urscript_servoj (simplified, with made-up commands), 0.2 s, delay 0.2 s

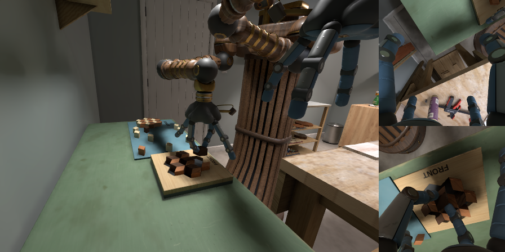R joints 5 81 -89 90 82 -91 75, 605 168 101, -1 -1 -100, 98 18 -1, 26, tips 0 -23 179, 138 0 164, 0 22 179, -135 0 167. L joints -19 102 81 96 -103 -98 11, 633 530 334, 0 0 -100, 0 -100 0, 195, tips 0 110 179, 110 0 179, 0 -110 179, -110 0 179. Torso joints 298. Base. Camera 1018 635 377, -58 -76 -30, -80 59 4
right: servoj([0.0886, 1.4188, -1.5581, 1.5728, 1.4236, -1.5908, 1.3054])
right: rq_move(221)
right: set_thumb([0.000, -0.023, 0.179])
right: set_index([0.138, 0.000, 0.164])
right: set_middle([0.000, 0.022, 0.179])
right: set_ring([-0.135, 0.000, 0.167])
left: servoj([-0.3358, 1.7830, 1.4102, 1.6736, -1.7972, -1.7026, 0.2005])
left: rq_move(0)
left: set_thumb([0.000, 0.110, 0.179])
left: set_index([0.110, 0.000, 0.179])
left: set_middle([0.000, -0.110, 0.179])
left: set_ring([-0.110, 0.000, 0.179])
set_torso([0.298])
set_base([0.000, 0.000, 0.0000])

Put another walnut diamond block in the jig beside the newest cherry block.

right: servoj([0.0581, 1.4067, -1.5631, 1.5449, 1.4040, -1.5716, 1.2292])
right: rq_move(241)
right: set_thumb([0.000, -0.021, 0.178])
right: set_index([0.137, 0.000, 0.164])
right: set_middle([0.000, 0.020, 0.177])
right: set_ring([-0.141, 0.000, 0.162])
